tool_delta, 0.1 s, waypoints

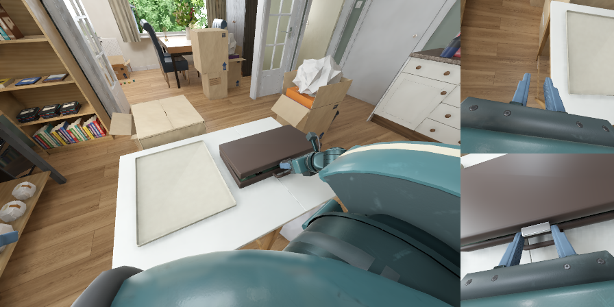R 236 461 435, -27 72 63, 92 0 40, 50. L -440 321 103, -17 79 58, 96 1 27, 25. Base. Head -35 43. Camera 540, 0 68 73, 100 0 0

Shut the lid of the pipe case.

R491492506502500499494 L500499500499499500500 B500501500 E502500
